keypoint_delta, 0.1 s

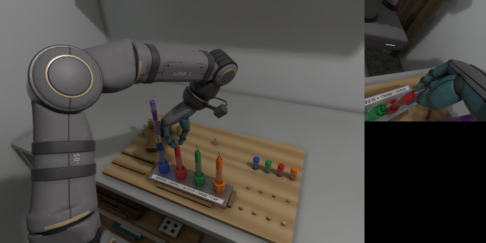R -50 395 452, -4 100 -3, -100 -4 -8, 5, tips 12 31 104, 20 50 105, 5 46 105. Base. Camera 1354, -5 59 81, 100 9 0

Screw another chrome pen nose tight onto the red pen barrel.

R502501497490499494504499516t501510497i498493498m501496498 B500500500
